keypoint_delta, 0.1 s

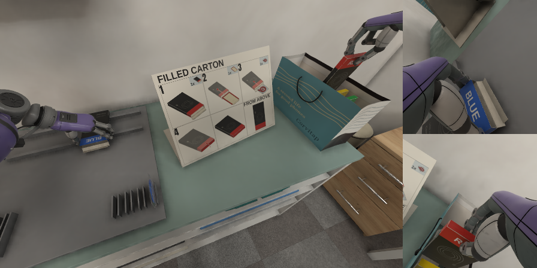R 448 213 478, -4 99 12, -34 -13 93, 10, tips 16 33 124, 24 58 125, 6 58 125, -10 43 55. L -382 448 363, -7 97 21, -95 0 -32, 94, tips 15 7 124, 24 -100 126, 6 -103 126, -10 -40 66. Base. Head -19 49. Camera 489, 0 76 65, 100 0 0

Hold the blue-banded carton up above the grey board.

R493550517503498495510503477t501509498i499495499m500495498r500500500 L500501500514500505485500495t500494500i500503499m500511500r500500500
